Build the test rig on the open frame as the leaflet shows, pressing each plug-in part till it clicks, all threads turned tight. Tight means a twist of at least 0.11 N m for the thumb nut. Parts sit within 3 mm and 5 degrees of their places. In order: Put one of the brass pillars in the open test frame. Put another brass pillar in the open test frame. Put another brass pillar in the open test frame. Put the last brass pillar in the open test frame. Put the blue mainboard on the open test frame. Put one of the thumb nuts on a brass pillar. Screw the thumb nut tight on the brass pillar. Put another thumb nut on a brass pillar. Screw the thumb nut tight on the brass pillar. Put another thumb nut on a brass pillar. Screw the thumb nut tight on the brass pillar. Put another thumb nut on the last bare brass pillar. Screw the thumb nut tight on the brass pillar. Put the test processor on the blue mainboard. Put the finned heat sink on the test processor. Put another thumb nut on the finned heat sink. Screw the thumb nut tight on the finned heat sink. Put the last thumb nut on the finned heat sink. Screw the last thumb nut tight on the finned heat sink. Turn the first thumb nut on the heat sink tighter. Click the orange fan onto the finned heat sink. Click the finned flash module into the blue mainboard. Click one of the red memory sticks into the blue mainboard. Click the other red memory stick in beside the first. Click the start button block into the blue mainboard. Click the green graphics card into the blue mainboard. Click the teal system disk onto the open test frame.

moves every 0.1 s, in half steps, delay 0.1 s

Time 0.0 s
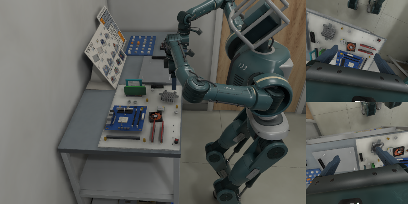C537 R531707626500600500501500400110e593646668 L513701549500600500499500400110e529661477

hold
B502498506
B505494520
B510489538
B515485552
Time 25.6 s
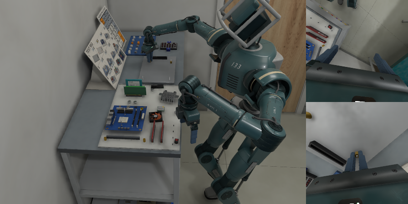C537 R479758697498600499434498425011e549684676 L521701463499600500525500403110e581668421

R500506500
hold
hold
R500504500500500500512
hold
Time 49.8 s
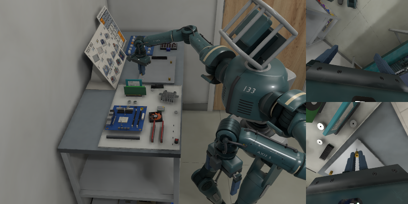C537 R468750645500600500420500560011e540679631 L543701405499600500549500413110e612668380

R502508500
R500508500
R500508500
R500508500e502508502
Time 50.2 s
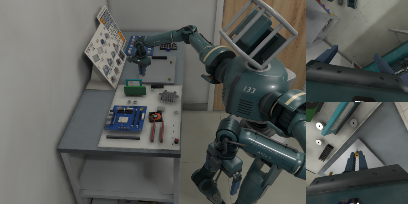C537 R469752645500600500420500560011e540679631 L543701405499600500549500413110e612668380

R500508500
hold
hold
hold
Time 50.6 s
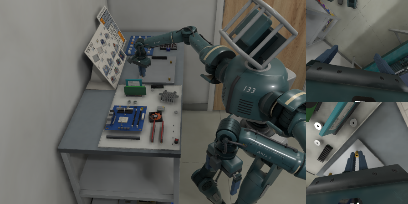C537 R469753645500600500420500560011e540680631 L543701405499600500549500413110e612668380

R500504500
R500510500
R500518500
R500524500
R500520500
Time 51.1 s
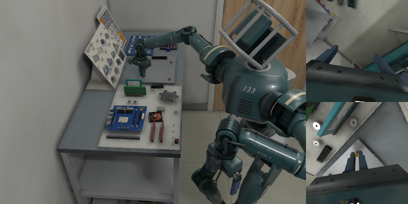C537 R469755645500600500420501560011e539680630 L543701405499600500549500413110e612668380

R500514500
R500508500
R500504500
hold
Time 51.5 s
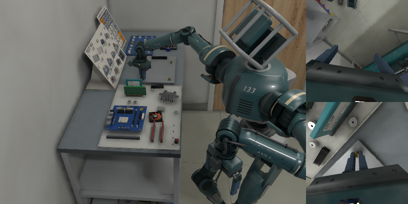C537 R469759645500600500420501560011e538680630 L543701405499600500549500413110e612668380

R500504500
hold
hold
R500504500500500500512
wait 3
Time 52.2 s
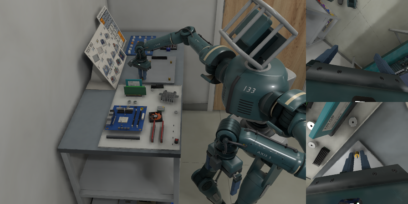C537 R469759645500600500420500560023e538680630 L543701405499600500549500413110e612668380

hold
hold
R500488500
R500474500
R500452498
